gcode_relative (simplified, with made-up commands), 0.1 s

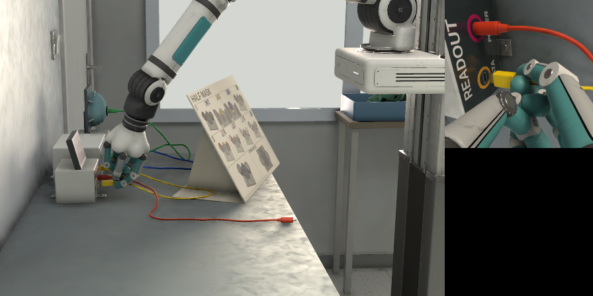R 743 107 48, 33 -17 -93, -47 82 -32, 19, tips 0 31 91, 12 -6 147, 4 10 146, 7 -9 129, 18 4 106. Base. Camera 616 1827 515, -8 -97 -22, -100 8 1

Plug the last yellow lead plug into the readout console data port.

G91 G1 X0.0 Y0.0 Z0.0 A-0.1 B0.1 C-0.1 S19.1
